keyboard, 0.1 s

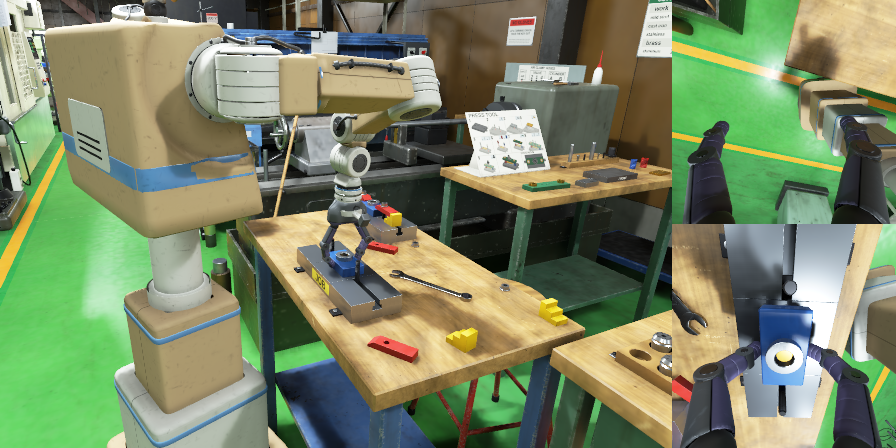R 27 454 981, -3 100 1, -91 -2 -42, 47, tips 0 -32 146, 0 32 146. L -343 279 1365, 0 100 0, 67 0 -75, 126, tips 0 75 146, 0 -74 147. Base. Camera 520, 0 35 94, 100 -1 0

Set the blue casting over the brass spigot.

R> f1 x15
